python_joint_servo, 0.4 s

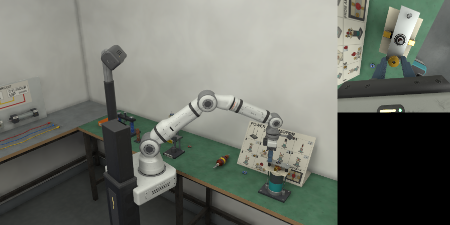R joints 43 45 69 0 66 -166, 543 -454 1017, 0 0 -100, -84 -54 0, 34. Torso joints 528. Base. Camera -795 -1213 1899, 59 71 -38, 77 -64 -3
arm.servo_j([0.753, 0.785, 1.200, -0.004, 1.158, -2.896])
arm.gripper.move(0.034)
torso.move(0.528)
base.move(0.000, 0.000, 0.000)

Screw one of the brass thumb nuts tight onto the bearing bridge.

arm.servo_j([0.753, 0.785, 1.198, -0.004, 1.160, -2.946])
arm.gripper.move(0.000)
